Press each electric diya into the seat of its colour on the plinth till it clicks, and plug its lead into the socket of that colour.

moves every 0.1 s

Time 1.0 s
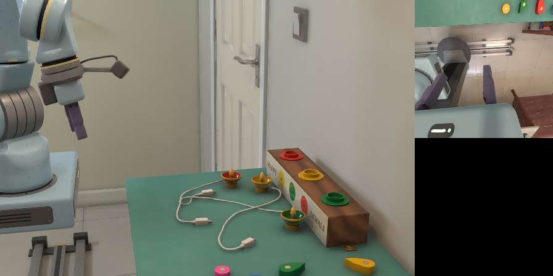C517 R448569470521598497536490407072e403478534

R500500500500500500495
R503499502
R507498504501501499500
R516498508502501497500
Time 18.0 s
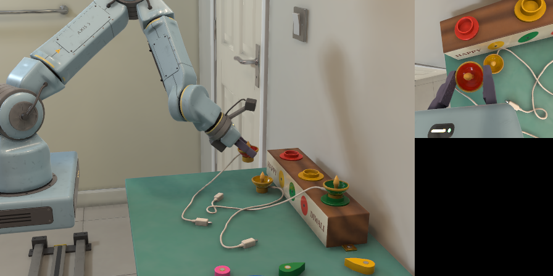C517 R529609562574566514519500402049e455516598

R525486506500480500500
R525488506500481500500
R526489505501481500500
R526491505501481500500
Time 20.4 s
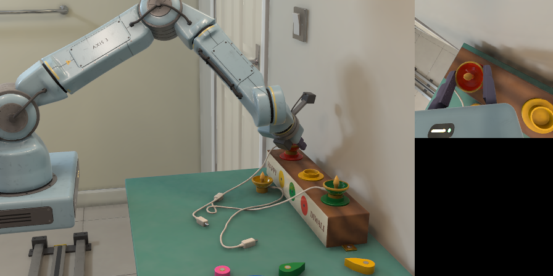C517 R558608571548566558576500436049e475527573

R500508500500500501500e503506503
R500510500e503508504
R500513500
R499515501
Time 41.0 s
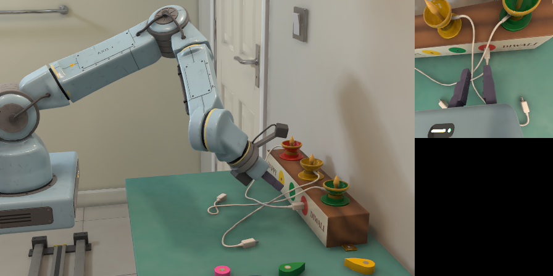C517 R537611518568569525535500406024e480536572

R478496518500481500500
R477500518500480500500
R477504517500480501500
R477506517500480501500
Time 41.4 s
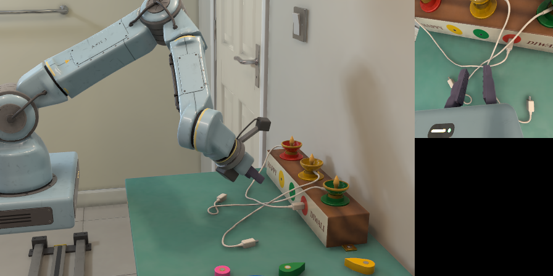C517 R527611525559569543559499420028e477528566

R477508517501481501500
R478510516501481500500
R478511516500481500500
R478512515500481500500
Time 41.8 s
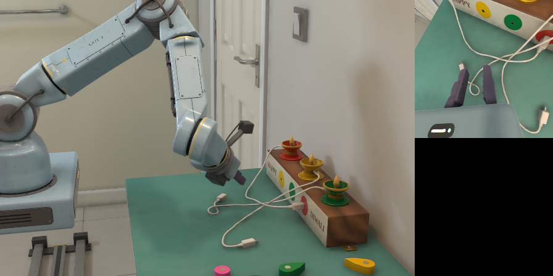C517 R517615532544569558580500439028e476525560

R479513514500482501500
R482513512500483501500
R487510510500487500500
R492507505500492500500e503505499
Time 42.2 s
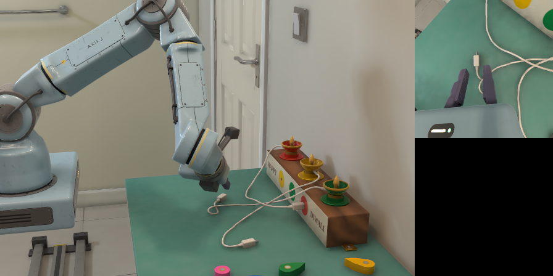C517 R510620537529569567592500460028e477525556

R496504502
hold
hold
R501502502500502500500
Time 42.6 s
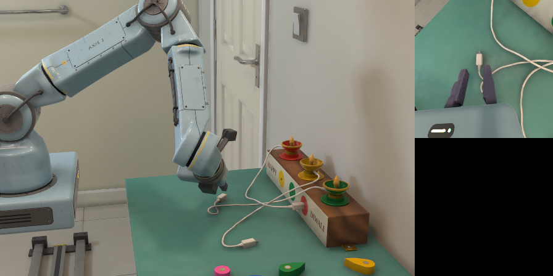C517 R509621538527569568593500463028e477526556

R502504505500504500500
R502508509500508500500
R504511511500512500500
R504516512500510500500
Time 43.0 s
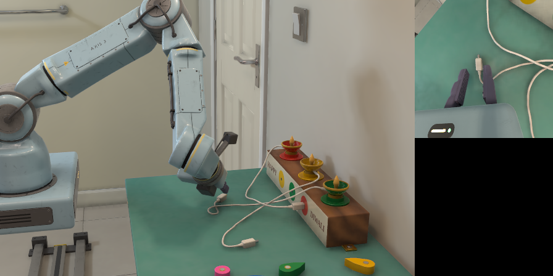C517 R510624541534569564588500453028e478528561

R502518510500507500500
R500514507
R498509505500501500500
hold
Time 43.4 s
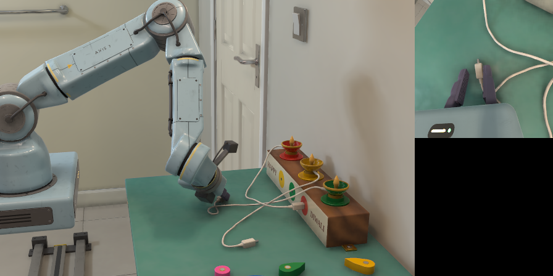C517 R510630545538569562585500447028e480533565

hold
R500500500
R500500500500500500472
hold
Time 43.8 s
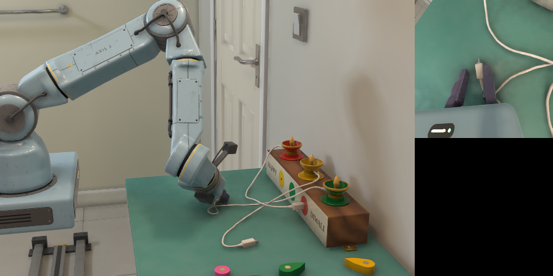C517 R510630545538569562585500447025e480533565

hold
hold
hold
hold
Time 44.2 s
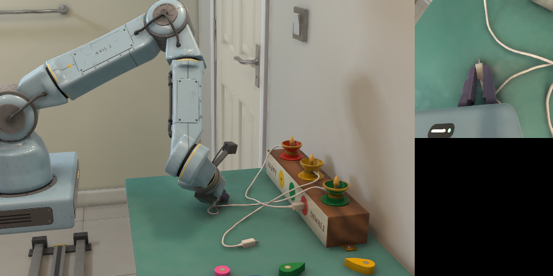C517 R510630545538569562585500447012e480533565

hold
hold
R500495500
R502490499500502500500
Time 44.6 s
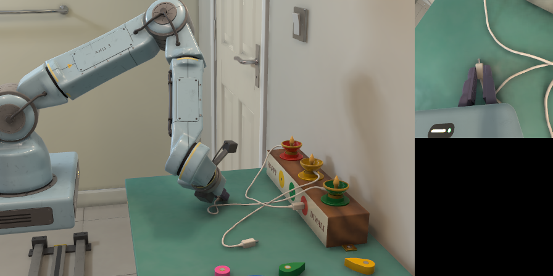C517 R510629545539569562585500447012e479532565

R507485498500507500500
R514483497500512500500
R519483496500516500500
R522487495500518500500e495501523
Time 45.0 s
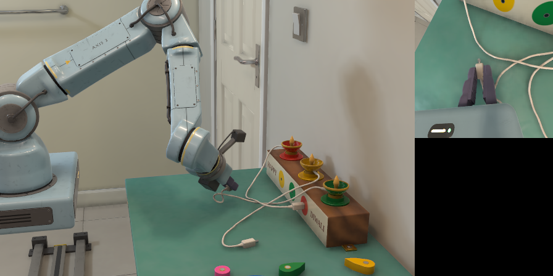C517 R516622543549569553573500432012e476529570

R524491493500519500500e497507524
R525494492500519499500e498510523
R524496491500519499500e499512522
R524499491500519500500
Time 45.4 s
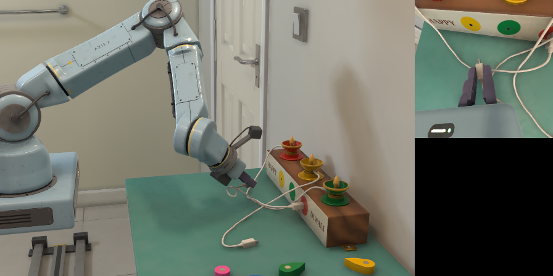C517 R527620540562569537551500414012e476532580

R525502490499519500500
R524504490499519499500
R523506491500518499500
R522508492500516500500
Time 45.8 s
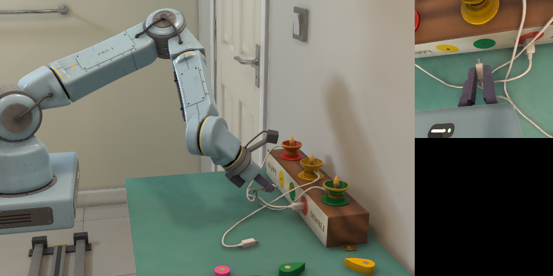C517 R537621536570568519526500403012e476540588

R518508496500510500500
R512506500
R506504501500501500500
hold
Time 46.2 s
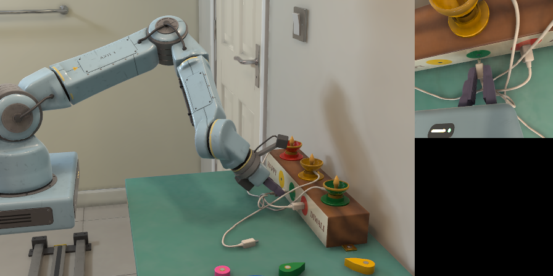C517 R542624535571569514520500402012e477544590

hold
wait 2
R502500500
R505500500499500500500
R506500500
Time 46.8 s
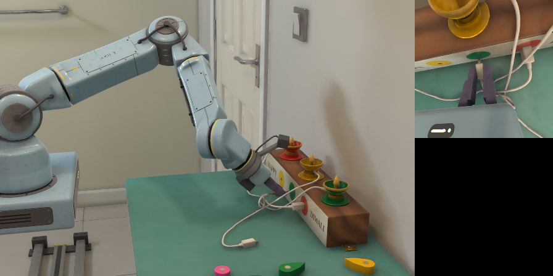C517 R543624535571569514520500402012e477545590

R506500501
R506500501e501504502
R507500501e501505502
R509500502
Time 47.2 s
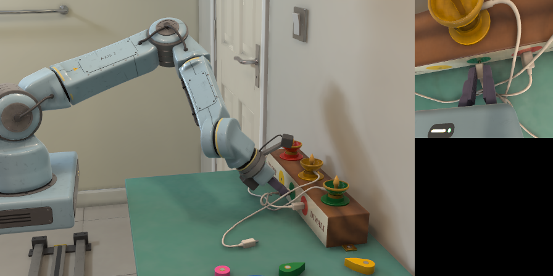C517 R545624536571569514520499402012e477546591

R509501502
R508501502
R510501502
hold
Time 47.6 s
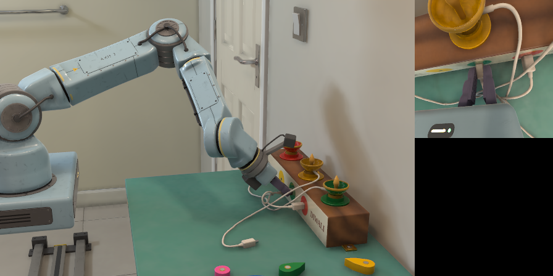C517 R546624536571569514520499402012e477546591

hold
R505501501
R501500500
hold
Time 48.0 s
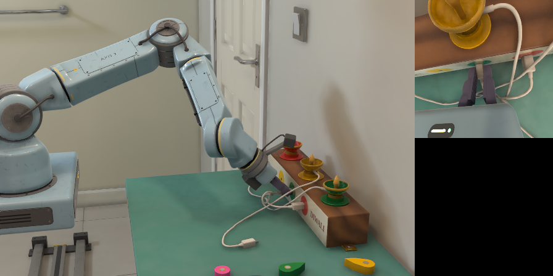C517 R546624536571569514520500402012e477546591

hold
hold
R501500500500500500512
hold
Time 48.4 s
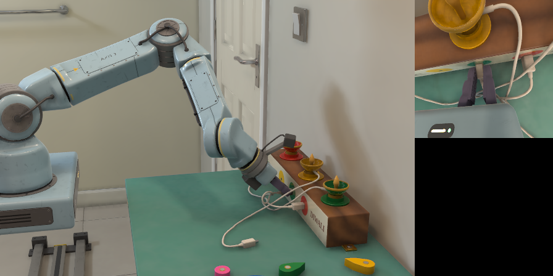C517 R546623536571569514520499402016e477546591

hold
hold
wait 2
R497497498
R494491495
